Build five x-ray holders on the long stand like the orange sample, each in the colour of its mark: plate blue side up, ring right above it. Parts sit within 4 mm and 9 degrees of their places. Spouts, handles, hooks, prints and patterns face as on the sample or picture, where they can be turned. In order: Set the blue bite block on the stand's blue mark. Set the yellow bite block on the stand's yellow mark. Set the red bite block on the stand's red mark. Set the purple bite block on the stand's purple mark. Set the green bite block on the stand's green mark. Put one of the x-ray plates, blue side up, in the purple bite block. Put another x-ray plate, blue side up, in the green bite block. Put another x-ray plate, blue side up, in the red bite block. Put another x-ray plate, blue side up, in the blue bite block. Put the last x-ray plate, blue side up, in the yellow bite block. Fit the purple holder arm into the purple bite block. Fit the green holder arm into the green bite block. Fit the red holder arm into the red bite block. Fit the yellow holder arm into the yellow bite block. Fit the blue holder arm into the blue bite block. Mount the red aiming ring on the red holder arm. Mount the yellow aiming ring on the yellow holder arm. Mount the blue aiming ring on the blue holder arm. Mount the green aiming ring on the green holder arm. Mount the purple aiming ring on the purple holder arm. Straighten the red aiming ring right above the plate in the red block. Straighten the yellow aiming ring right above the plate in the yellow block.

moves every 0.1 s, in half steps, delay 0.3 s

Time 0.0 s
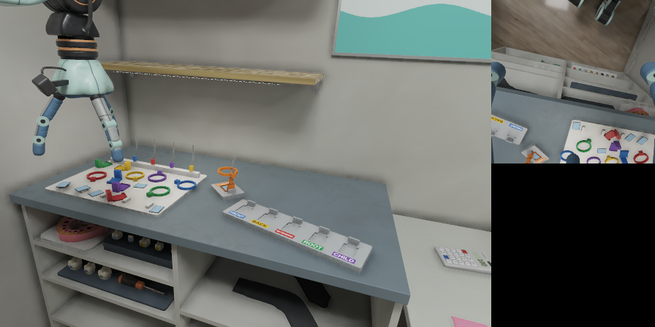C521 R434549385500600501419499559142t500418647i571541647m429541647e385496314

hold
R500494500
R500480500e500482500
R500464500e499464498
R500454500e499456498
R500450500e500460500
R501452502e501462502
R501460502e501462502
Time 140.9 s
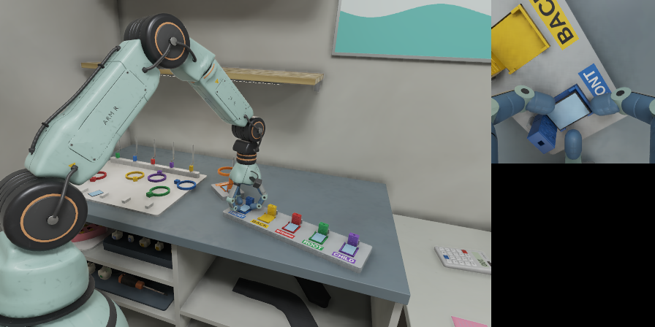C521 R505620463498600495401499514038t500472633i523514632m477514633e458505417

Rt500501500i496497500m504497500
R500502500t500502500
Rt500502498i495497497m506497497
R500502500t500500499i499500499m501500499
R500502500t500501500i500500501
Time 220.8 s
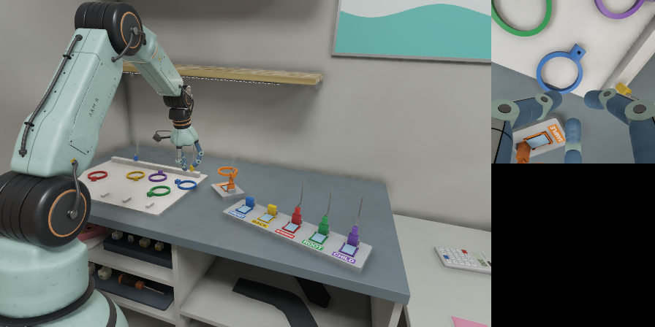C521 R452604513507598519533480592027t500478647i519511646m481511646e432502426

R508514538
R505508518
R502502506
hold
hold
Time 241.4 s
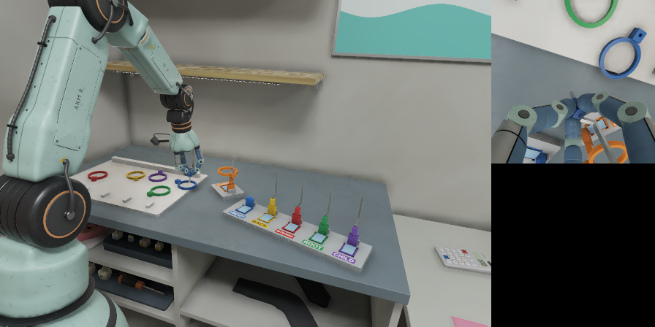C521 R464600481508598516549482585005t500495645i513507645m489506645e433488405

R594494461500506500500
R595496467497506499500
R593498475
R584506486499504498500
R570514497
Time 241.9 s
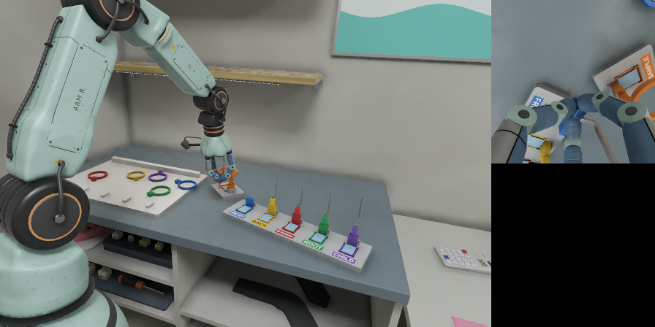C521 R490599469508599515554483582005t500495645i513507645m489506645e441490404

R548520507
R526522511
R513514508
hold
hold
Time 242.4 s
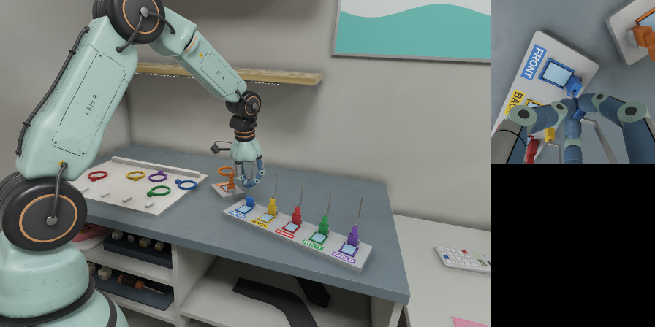C521 R509602467508599514556484581005t500495645i513507645m489506645e451495408

hold
R496504498509500499500
R497508495517500496500
R498506494512500497500
hold
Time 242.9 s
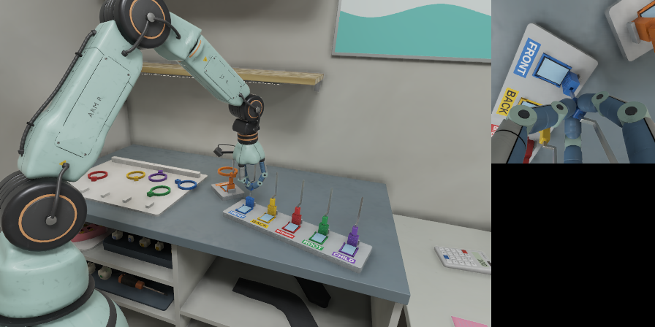C521 R510603468509599515556483581005t500495645i513507645m489506645e451495408

hold
hold
hold
R500500500502498499500
R501502502
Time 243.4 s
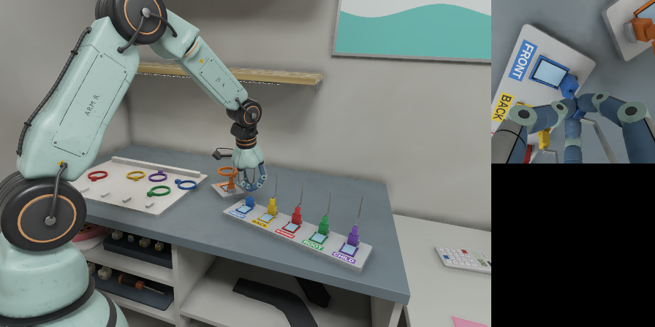C521 R510604468511597522555476580005t500495645i513507645m489506645e450494406

R500504500
R500508500
R500510500
hold
hold
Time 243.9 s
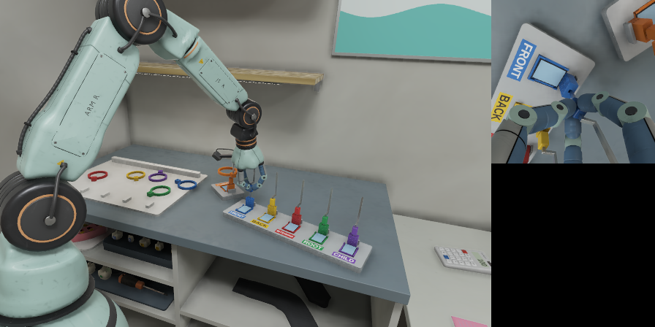C521 R510605468511597522555475580005t500496645i513507645m489506645e450494407

hold
R502504499507496493500
R502504496515492486500
R501502494510494489500
hold
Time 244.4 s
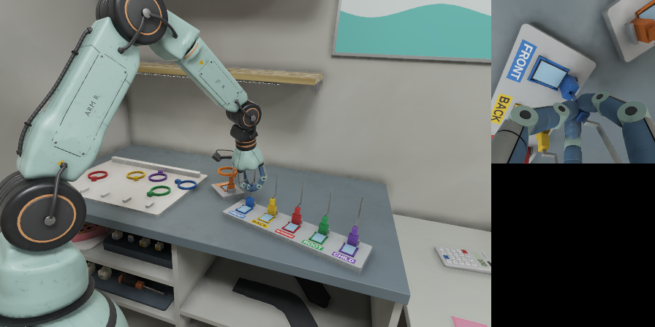C521 R510605468511597523554474580003t500498643i513507645m489506644e450494406

R501504502
R500506500
R500508500
R500512500500500500500
hold
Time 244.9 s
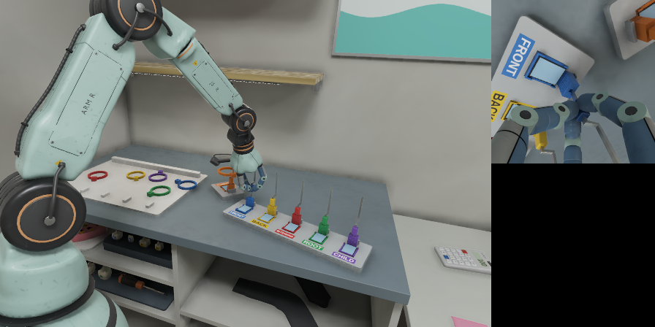C521 R510606467517594529549466580003t500498643i513507645m489506644e449492405

hold
hold
R502504499503498491500
R503504501508496483500
R502502499504498488500
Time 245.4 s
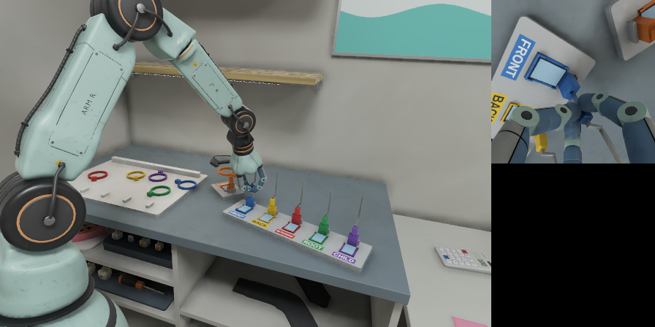C521 R510606467517594530549466580002t500501641i513507645m489506644e449493405

R502502499
R501504502
R501506502
R500510500
R500514500500500500500
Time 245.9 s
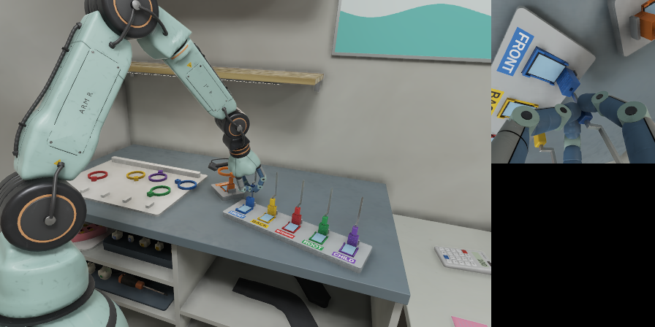C521 R511607467524591533545460580002t500500642i513506645m488506644e447492404

hold
Rt500491505
hold
hold
hold
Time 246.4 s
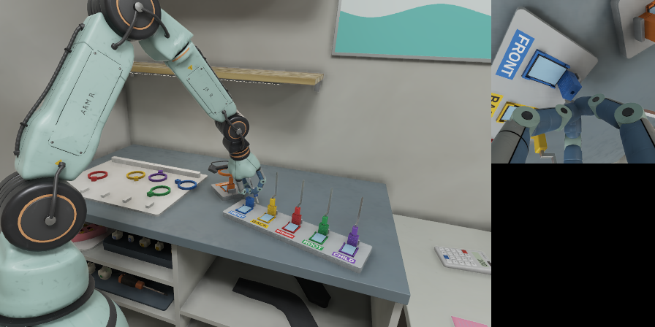C521 R511608467524591533545460580000t500500642i509504644m490505644e448492405

hold
hold
hold
hold
R501482502t500490500i509506504m490506505
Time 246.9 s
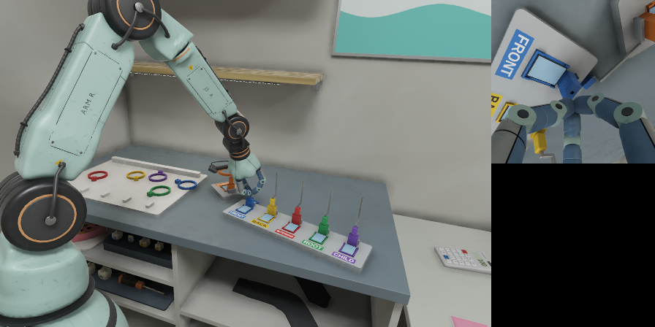C521 R511608467524591533545460580000t500492646i507503643m494503642e448492405

R503468505500498500500t500480500i519512504m480512505
R511470517494492499500t500470500i529517503m470517504
R519482526489484498500t500470500i528516501m472516501
R519494526487478499500m481511500
R514502522486474500500
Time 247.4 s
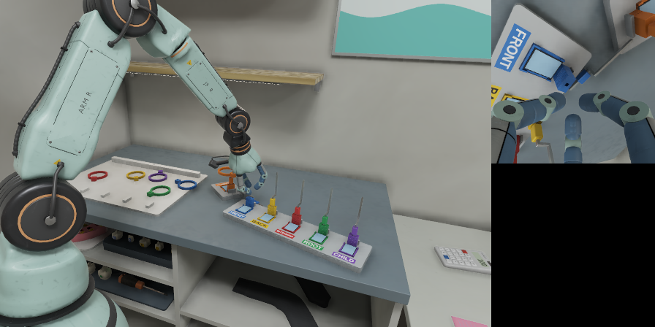C521 R512603469524592532542461582037t500472647i523513647m478513646e447491404

R512504518486474500500
R511504517486474500500t500499500
R511506517486474500500
R511506514488474500500
R511504514488474500500
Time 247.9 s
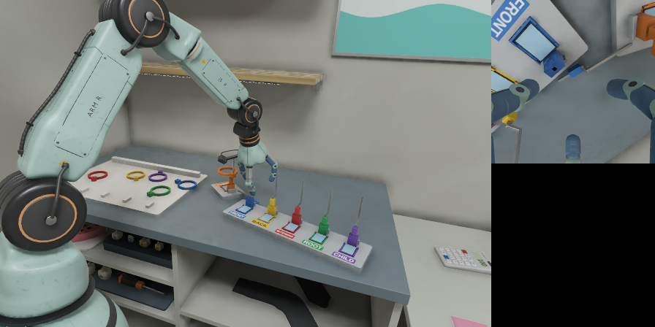C521 R516603475518595524521473594078t500452647i541524646m459524646e452496409

R511504514487474502500
R511504517487474502500
R511504517489474502500
R510506515489472502500
R510506515488472503500
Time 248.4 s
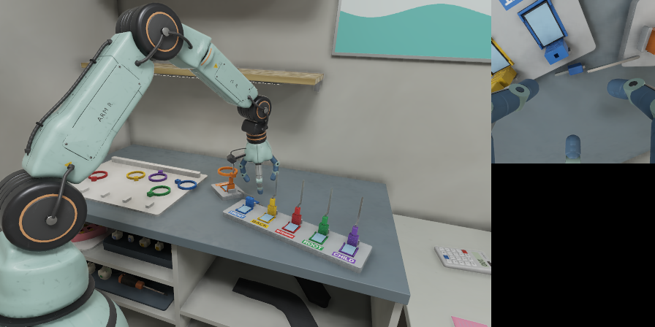C521 R518604478512598516499484599079t500452647i541524646m459524646e456501414

R509510513489474505500
R508514512489474505500
R505518508491472504500
R504522507492474505500
R504528507492476505500
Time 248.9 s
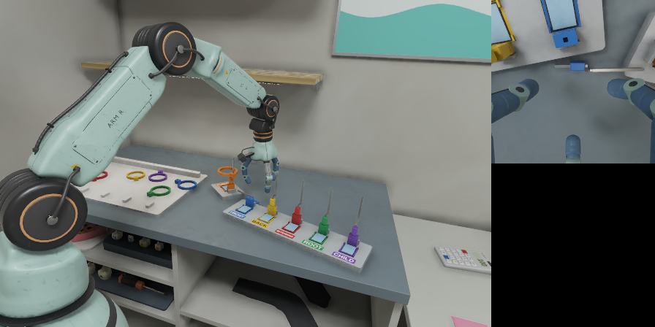C521 R521606482506600508474494596079t500452647i541524646m459524646e461508419

R503536505492476505500
R502536503495484503500
R501532502
R500516500
hold
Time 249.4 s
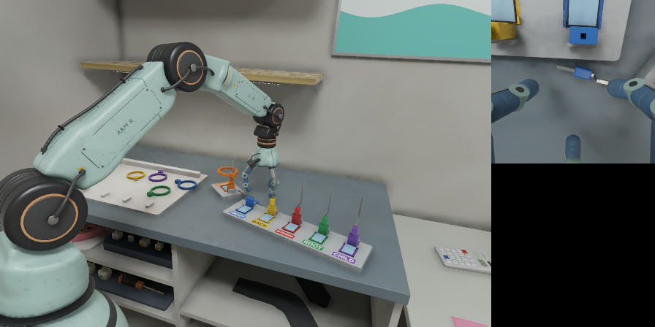C521 R522615483500600500451500587079t500452647i541524646m459524646e467518426

hold
R496502498500494500500
R492506495500490500500
R492508495500492500500
R497510499
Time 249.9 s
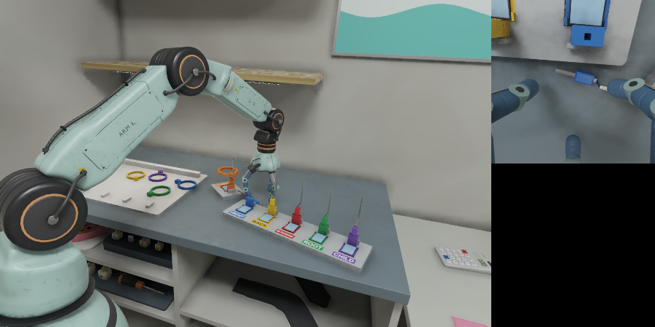C521 R521617483500600500449500586079t500452647i541524646m459524646e467519426

R501510502
hold
R505502504
R509502511
R513504513
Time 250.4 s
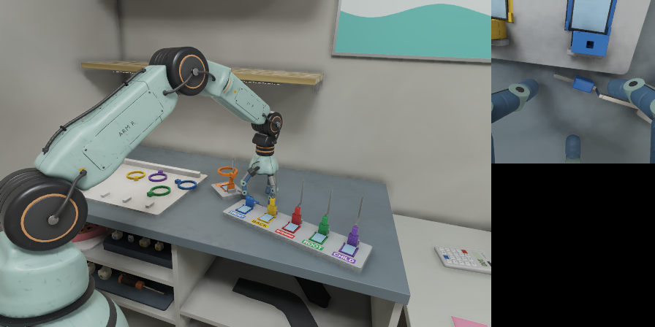C521 R520620483500600500446500584079t500452647i541524646m459524646e467519426

R512502511
R508504509
R507504507
R505504504
hold
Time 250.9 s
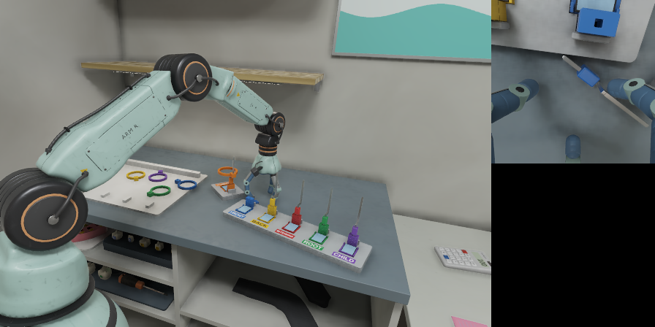C521 R523620486500600500446500584079t500452647i541524646m459524646e469523428

hold
hold
R500502500
R502504499
R507504500
R513500501
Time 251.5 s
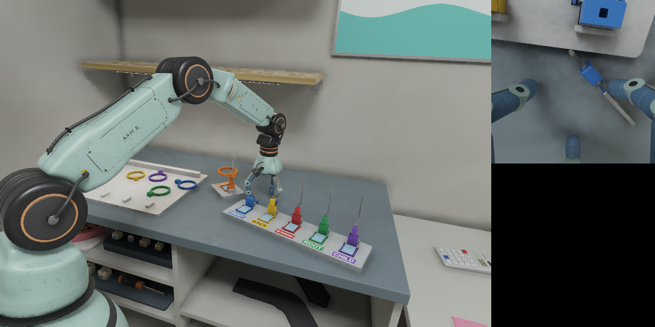C521 R524621486500600500446500584079t500452647i541524646m459524646e469524428

R514500503
R514500503
R514500503
R514500503
R512500504
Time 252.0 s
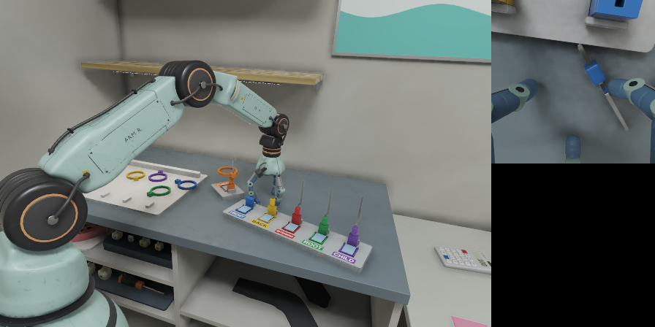C521 R527621487500600500446500584079t500452647i541524646m459524646e471526429

R508500502
R506500501
hold
hold
hold
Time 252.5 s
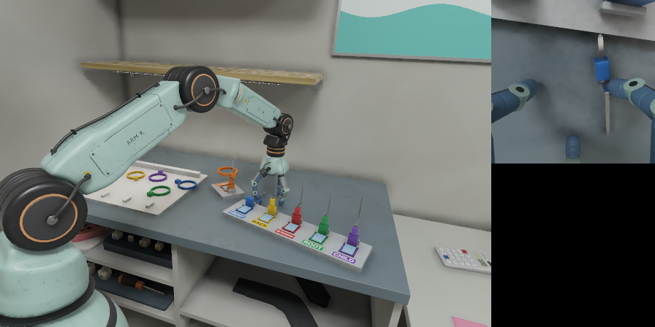C521 R530621487500600500446500584079t500452647i541524646m459524646e473529429

R496496501t500512500i490494500m510494500
R494492502
R494488502500498500500t500512500i490494500m510494500
R494484502500494500500t500512500i490494500m510494500
R497486502500490500500t500512500i490494500m510494500
R498488501500488500500t500511500i490494500m510494500
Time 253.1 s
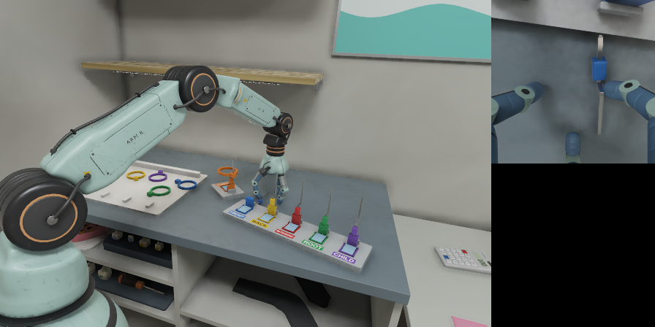C521 R529620488500600500446500584060t500463647i534519647m467519647e472528429

R500490500500488500500t500506500i495498500m505498500
R500492500500488500500t500503500i495498500m505498500
R501492497498488501500t500504499i496498499m504498499
R502492496498488501500t500509496i489494495m511493495
R506494494500492500500t500499500i499499500m501499500
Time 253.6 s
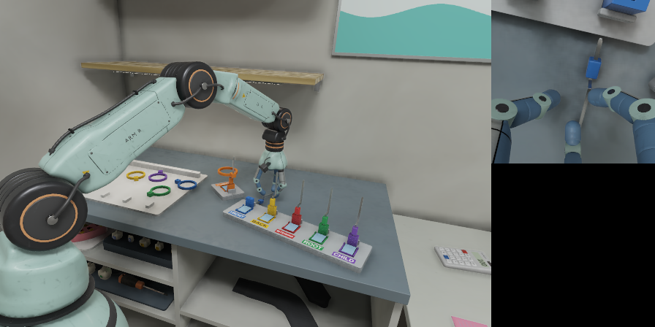C521 R528617488500600500439500579033t500477647i522513647m478512647e471526428

R506500491t500497501
R503506493
R501508497
hold
hold
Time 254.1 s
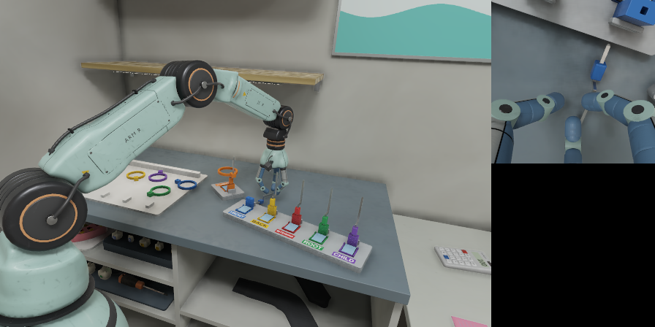C521 R529616486500600500433500574025t500479646i518510646m482510646e472525428

hold
R508508495
R516514492
R510518493
R502518499
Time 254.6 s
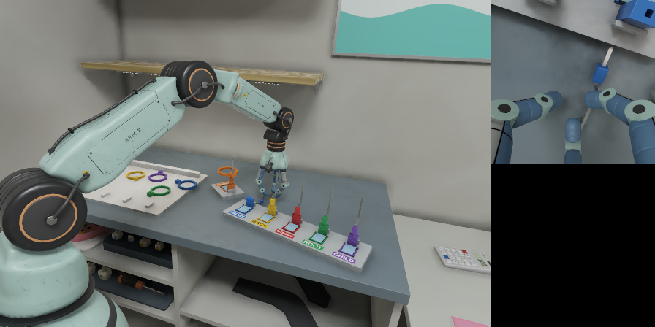C521 R530617486500600500433500574027t500478646i519511646m482511646e472526428

R495510503
R492502505
R490498507
R488496508
R488496508
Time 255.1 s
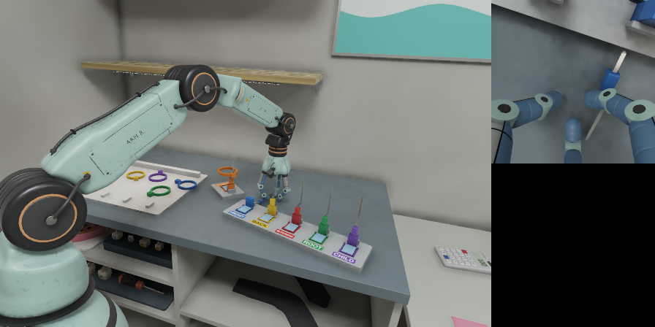C521 R530620486500600500433500574027t500478646i519511646m482511646e473527428

R487498506
R487500506
R490502507
R493502504
hold
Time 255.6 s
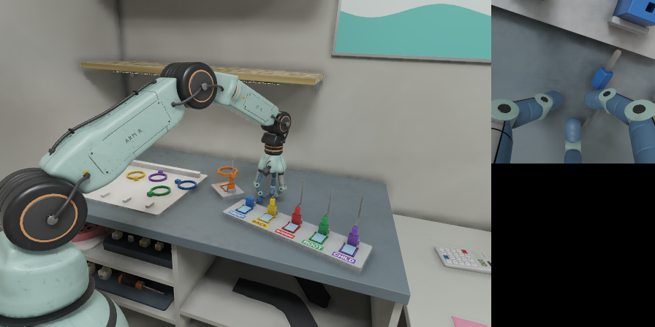C521 R527620487500600500433500574027t500478646i519511646m482511646e471526429

hold
hold
hold
R490484495502502499500
R481470489503508498500
R478470488506520494500
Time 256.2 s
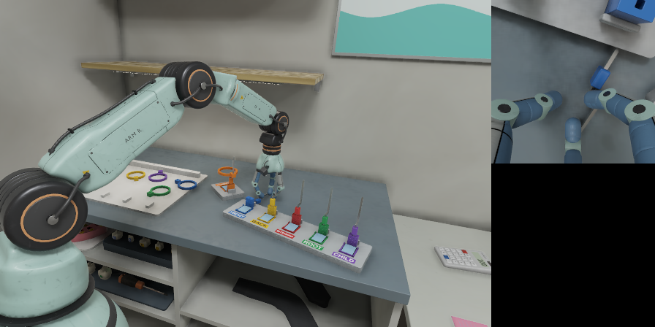C521 R526620488500600500433500574027t500478646i519511646m482511646e471526429

R482480490507528493500
R485484491510532493500
R486486493512532492500
R483486492512532492500
R482488490511530495500
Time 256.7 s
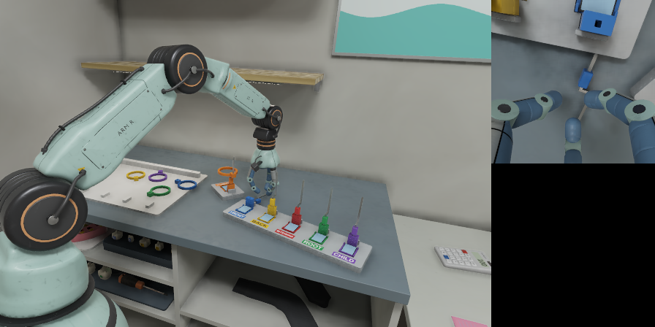C521 R522614486504600504443499582027t500478646i519511646m481511646e466517425

R486506493509522496500
R491524497503512498500
R497520499
R499508498500500500500
hold
